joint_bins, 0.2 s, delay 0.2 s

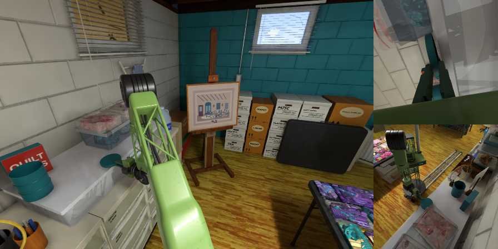R joints 17 48 133 143 87 -90, 847 -93 1080, 94 33 -5, -5 -2 -100, 14. Torso joints 744. Camera 7 130 1698, 65 -63 -43, -70 -72 0

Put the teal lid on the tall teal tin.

123 113 126 122 109 137 0 128
